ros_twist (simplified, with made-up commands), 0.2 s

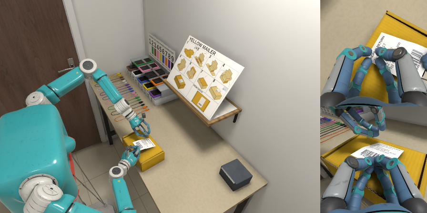R 452 -25 959, 72 67 -18, 37 -59 -71, 0, tips 0 -6 122, 6 0 123, 0 6 122, -6 0 123. L 533 37 978, 43 -55 -72, -21 -83 51, 13, tips 0 13 123, 13 0 123, 0 -13 123, -13 0 123. Base. Camera 258 -752 1900, 32 69 -65, 91 -42 0

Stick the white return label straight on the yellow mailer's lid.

right_twist: {linear: {x: 0.000, y: 0.003, z: -0.007}, angular: {x: 0.00, y: 0.05, z: 0.00}}
right_gripper: {position: 0.000}
right_thumb: {thumb_x: 0.000, thumb_y: 0.000, thumb_z: 0.000}
right_index: {index_x: 0.000, index_y: 0.000, index_z: 0.000}
right_middle: {middle_x: 0.000, middle_y: 0.000, middle_z: 0.000}
right_ring: {ring_x: 0.000, ring_y: 0.000, ring_z: 0.000}
left_twist: {linear: {x: 0.017, y: -0.044, z: 0.009}, angular: {x: 0.12, y: 0.07, z: 0.11}}
left_gripper: {position: 0.013}
left_thumb: {thumb_x: 0.000, thumb_y: 0.000, thumb_z: 0.000}
left_index: {index_x: 0.000, index_y: 0.000, index_z: 0.000}
left_middle: {middle_x: 0.000, middle_y: 0.000, middle_z: 0.000}
left_ring: {ring_x: 0.000, ring_y: 0.000, ring_z: 0.000}
cmd_vel: {linear: {x: 0.000, y: 0.000}, angular: {z: 0.00}}
